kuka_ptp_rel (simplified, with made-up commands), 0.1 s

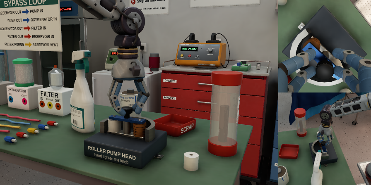R joints 33 7 114 0 59 -169, 643 -235 141, 0 0 -100, -73 68 0, 28, tips 18 -22 146, 18 22 147, -18 23 147, -18 -24 147. Torso joints 416. Base. Camera -42 -623 352, 87 45 -20, 46 -89 0

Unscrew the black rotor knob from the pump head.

PTP_REL {A1 -0.02, A2 0.05, A3 -0.06, A4 0.05, A5 0.04, A6 0.89}
GRIP(37.0)
SET_thumb({thumb_x 0.0, thumb_y -3.0, thumb_z 0.0})
SET_index({index_x 0.0, index_y 4.0, index_z 0.0})
SET_middle({middle_x 0.0, middle_y 4.0, middle_z 0.0})
SET_ring({ring_x 0.0, ring_y -3.9, ring_z 1.0})
